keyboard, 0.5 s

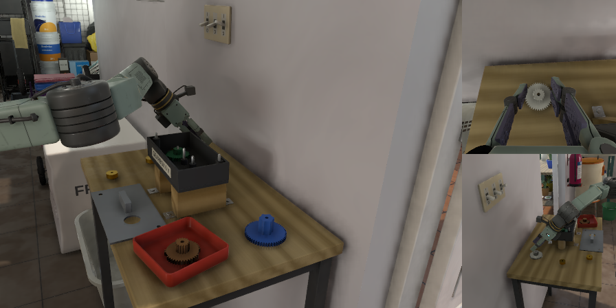R -77 368 1006, 59 76 26, 40 0 -92, 43. Camera 1214, 1 38 93, 100 -3 0

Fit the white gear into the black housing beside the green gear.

> f11
